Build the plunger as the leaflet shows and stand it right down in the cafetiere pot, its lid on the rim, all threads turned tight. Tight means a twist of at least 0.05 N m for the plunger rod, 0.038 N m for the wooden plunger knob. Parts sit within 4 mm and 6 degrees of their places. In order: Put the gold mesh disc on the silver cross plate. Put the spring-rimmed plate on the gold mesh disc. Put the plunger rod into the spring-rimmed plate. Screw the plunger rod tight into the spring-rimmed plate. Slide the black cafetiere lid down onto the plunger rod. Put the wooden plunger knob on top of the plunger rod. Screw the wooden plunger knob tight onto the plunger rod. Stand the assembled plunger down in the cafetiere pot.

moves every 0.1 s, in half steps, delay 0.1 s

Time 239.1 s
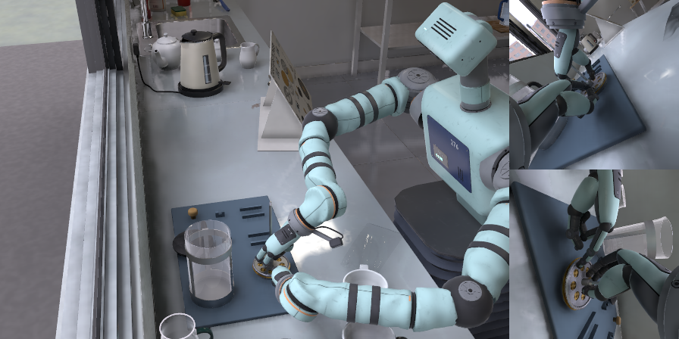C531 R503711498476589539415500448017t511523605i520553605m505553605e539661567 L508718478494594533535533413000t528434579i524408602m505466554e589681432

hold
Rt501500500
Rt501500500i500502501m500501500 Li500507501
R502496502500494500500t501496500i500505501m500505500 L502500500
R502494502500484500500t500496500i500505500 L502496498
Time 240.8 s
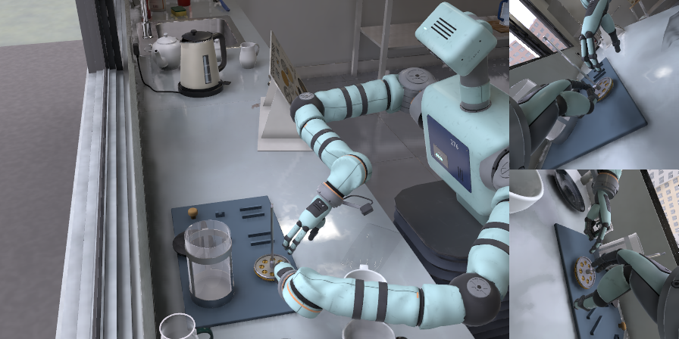C531 R522703505471595510425484435070t512499605i520582606m505580606e532659589 L509710472494594532536532412000t528434579i524408602m505466554e590676428

R469500554461530491500i500503500 L502478488504488501500
R446500541459530492500 L499478490506486503500
R427502533459530492500i500501500e508528558 L497480494506484503500
R416502527459530492500e510524548 L497482496508482503500
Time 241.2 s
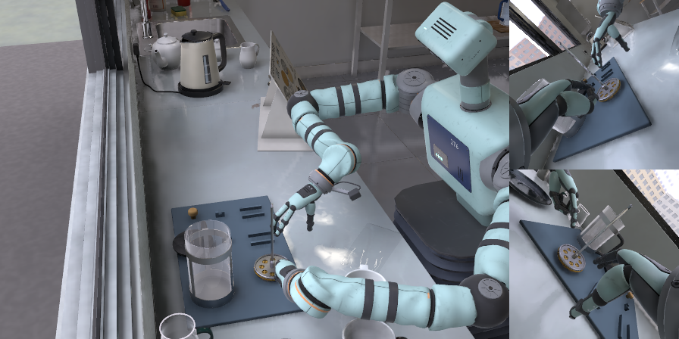C531 R516703516477596485412473461080t512490603i520588605m506589606e532666606 L509705468489593534542536417000t528434579i524407602m505466554e594675426

R414500525456530494500e511528538 L497482496508480503500
R414500523456530494500 L497480496507480505500
R412502523457530492500 L498480498507480505500
R412502523456530494500 L498482498508480503500
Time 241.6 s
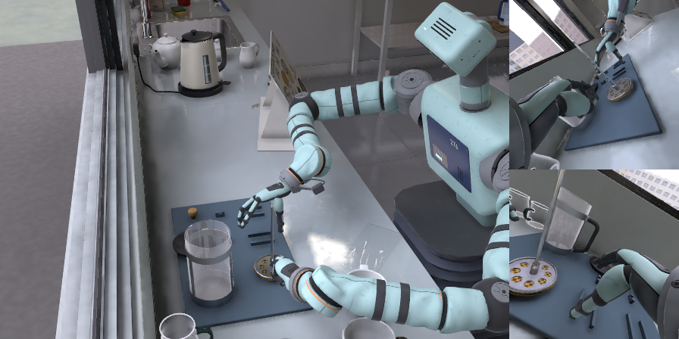C531 R496704521477589460405471491080t512490603i520589604m505590605e534671615 L508702467482591537553541426000t528434579i524408602m505466554e598675423

R412502523454530494500e510532503 L497484496508482503500
R415502521454530494500e507528495 L496482497508484503500
R416502521456530494500e506530485 L498484498506484503500
R421502520460530495500e507530477 L500488500504486503500
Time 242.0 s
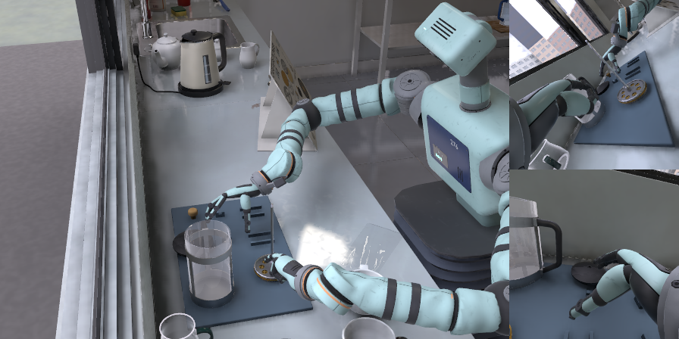C531 R476704524470573438405480522080t512490603i520589604m505590605e536678617 L506698466474588539562546437000t528434579i524408602m505466554e602674421

R437502516466524496500e503522474 L500490500504490503500
R456502512476516497500 L500492498504494503500
R477498507486510500500 L502494500
R494498501
